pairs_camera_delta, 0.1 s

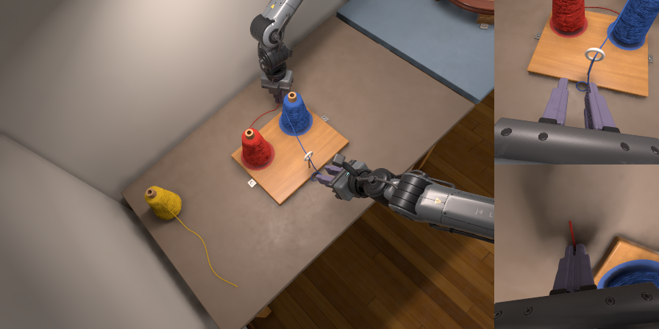R 111 -228 1231, 17 46 87, 94 20 -28, 2. L 214 28 974, -42 -11 90, 70 -67 25, 26. Base. Camera 1056, -19 -40 -90

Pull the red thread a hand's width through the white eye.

R: position x=-13 y=-3 z=-34 rotation rx=-0.1 ry=+1.9 rz=+5.9 grip=-2 | L: position x=-5 y=-25 z=-2 rotation rx=+4.1 ry=+3.4 rz=+2.6 | base forward=+0 left=+0 turn_left=+0.0
